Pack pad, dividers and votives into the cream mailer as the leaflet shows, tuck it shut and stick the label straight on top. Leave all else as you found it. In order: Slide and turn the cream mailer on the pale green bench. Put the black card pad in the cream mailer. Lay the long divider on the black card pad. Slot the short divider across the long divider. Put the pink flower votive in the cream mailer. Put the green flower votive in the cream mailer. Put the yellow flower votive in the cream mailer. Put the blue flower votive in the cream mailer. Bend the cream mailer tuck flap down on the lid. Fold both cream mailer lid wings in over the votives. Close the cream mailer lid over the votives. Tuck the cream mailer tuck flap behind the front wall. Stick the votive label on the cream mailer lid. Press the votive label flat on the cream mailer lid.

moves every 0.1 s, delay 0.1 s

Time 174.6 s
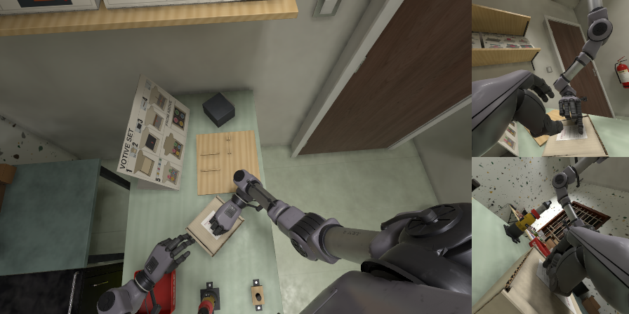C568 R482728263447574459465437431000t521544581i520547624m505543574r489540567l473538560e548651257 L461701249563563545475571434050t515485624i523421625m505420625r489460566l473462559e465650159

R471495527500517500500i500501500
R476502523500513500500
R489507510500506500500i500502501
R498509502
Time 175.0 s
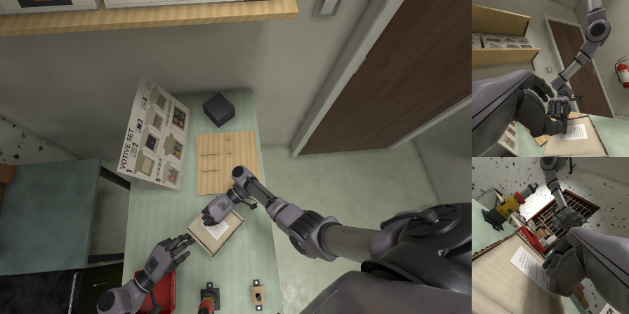C568 R473727271441574468454437438000t521544581i520545624m505543574r489540567l473538560e547651258 L461701249563563545475571434050t515485624i523421625m505420625r489460566l473462559e465650159

R501509500
R501506500
R500504499
R499497498
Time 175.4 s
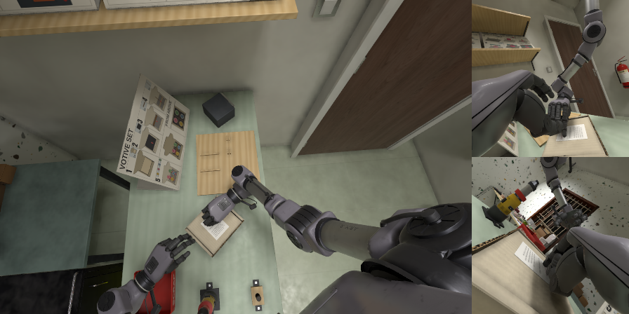C568 R473729272441574469454437438000t521544581i521549625m505543574r489540567l473538560e546650262 L461701249563563545475571434050t515485624i523421625m505420625r489460566l473462559e465650159

R500490501501501500500
R504491515500503500500i500497499
R509496529500506500500i500499500
R508502526
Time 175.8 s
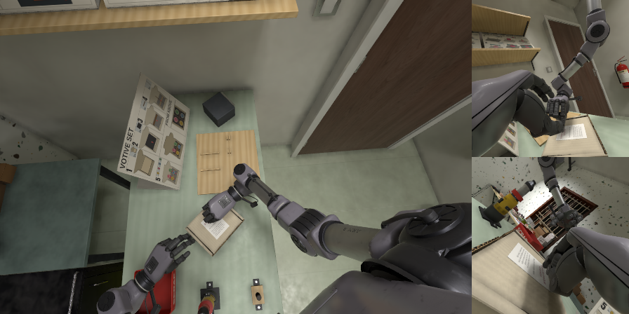C568 R474726275440574471452437439000t521544581i520546624m505543574r489540567l473538560e548651260 L461701249563563544475571434050t515485624i523421625m505420625r489460566l473462559e465650159

R504507511i500501500
R500509501
R499509500
R500506500
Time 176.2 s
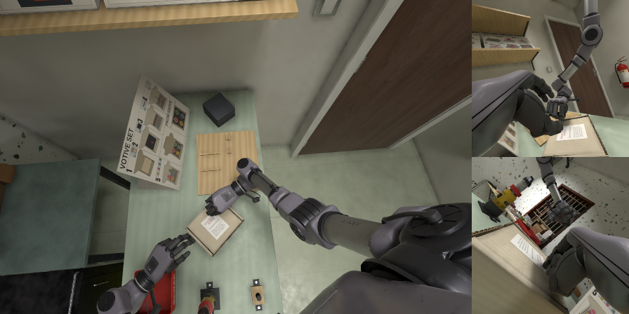C568 R476728280439574472450437441000t521544581i520546624m505543574r489540567l473538560e548650266 L461701249563563545475571434050t515485624i523421625m505420625r489460566l473462559e465650159

R500504499
R500498498
R500491498i500501500
R499491498
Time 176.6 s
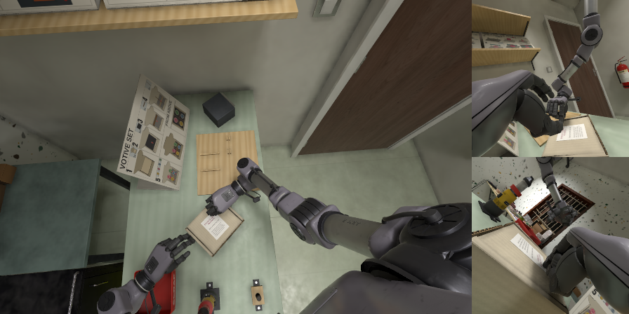C568 R476728280439574472450437441000t521544581i520546624m505543574r489540567l473538560e548650266 L461701249563563545475571434050t515485624i523421625m505420625r489460566l473462559e465650159

R499495500i500501500
hold
hold
Ri500501500
hold
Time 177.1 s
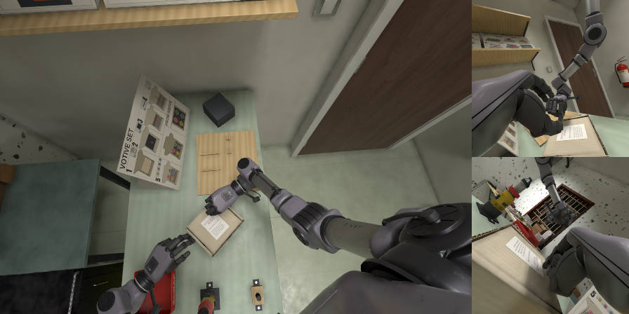C568 R476726280439574472450437441000t521543581i520545624m505543574r489540567l473538560e550650264 L461701249563563545475571434050t515485624i523421625m505420625r489460566l473462559e465650159

R501498501i500501500
R505490506
R510482511i500501500
R513477514
R513476514
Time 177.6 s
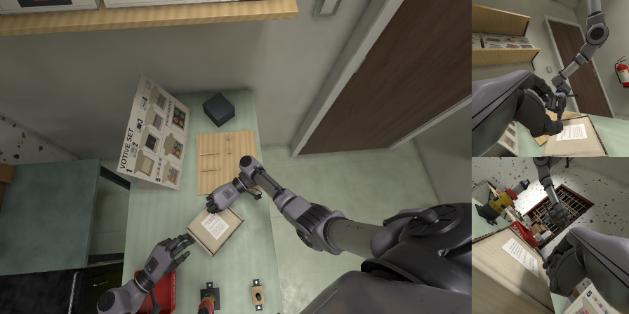C568 R478722283439575473450437440000t521543581i520544623m505543574r489540567l473538560e553651262 L461701249563563545475571434050t515485624i523421625m505420625r489460566l473462559e465650159

R513476514
R513476514
R513477514
R513477514
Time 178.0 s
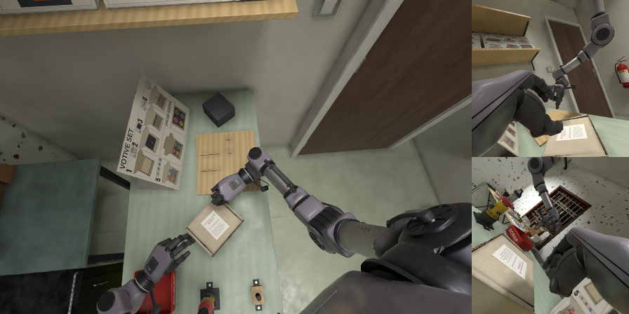C568 R483712288439575473450437440000t521543581i520544623m505543574r489540567l473538560e562652261 L461701249563563545475571434050t515485624i523421625m505420625r489460566l473462559e465650159

R512478513i500501500
R511479512
R507486509
R503494504
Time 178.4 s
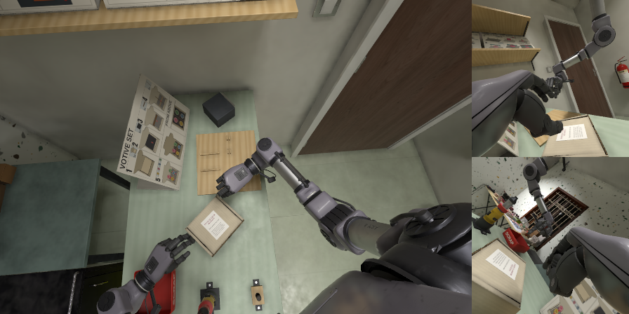C568 R488702294439575473450437440000t521543581i520544623m505543574r489540567l473538560e569651263 L461701249563563545475571434050t515485624i523421625m505420625r489460566l473462559e465650159

hold
hold
hold
hold
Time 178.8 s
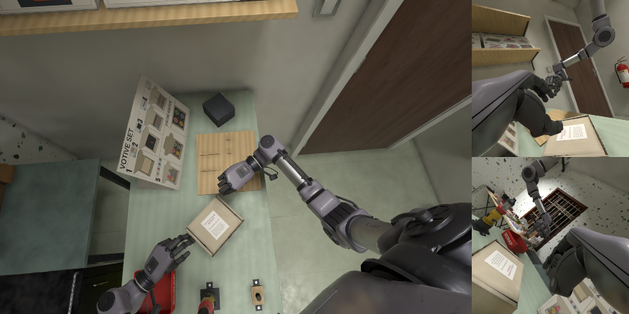C568 R489701295439574472450437441000t521543581i520544623m505543574r489540567l473538560e570651264 L461701249563563545475571434050t515485624i523421625m505420625r489460566l473462559e465650159

hold
hold
hold
hold
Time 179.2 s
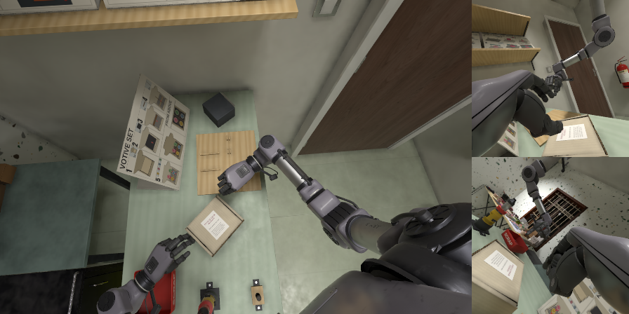C568 R489701295439574472450437441000t521543581i520544623m505543574r489540567l473538560e570651264 L461701249563563545475571434050t515485624i523421625m505420625r489460566l473462559e465650159

hold
hold
hold
hold
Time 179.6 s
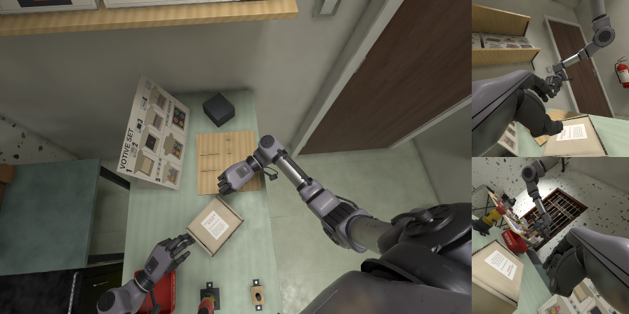C568 R489701295439574472450437441000t521543581i520544623m505543574r489540567l473538560e570651264 L461701249563563545475571434050t515485624i523421625m505420625r489460566l473462559e465650159

done
